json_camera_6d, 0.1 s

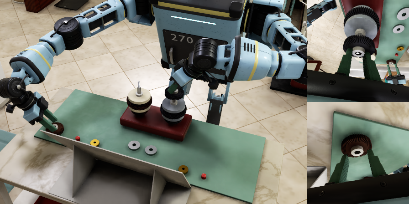R -369 80 1319, 49 61 63, -15 -65 75, 40. L 73 -48 1222, -38 44 81, -67 48 -57, 24. Camera 1819, 0 -76 -65
{"right": {"position": [-0.369, 0.080, 1.319], "rotation": [-0.860, 0.456, 0.229, -0.146, -0.650, 0.745], "gripper": 0.040}, "left": {"position": [0.073, -0.048, 1.222], "rotation": [0.641, 0.760, -0.113, -0.666, 0.476, -0.574], "gripper": 0.024}}

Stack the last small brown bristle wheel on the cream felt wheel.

{"right": {"position": [-0.369, 0.083, 1.322], "rotation": [-0.860, 0.456, 0.228, -0.147, -0.650, 0.746], "gripper": 0.040}, "left": {"position": [0.073, -0.032, 1.236], "rotation": [0.641, 0.760, -0.112, -0.666, 0.477, -0.574], "gripper": 0.000}}
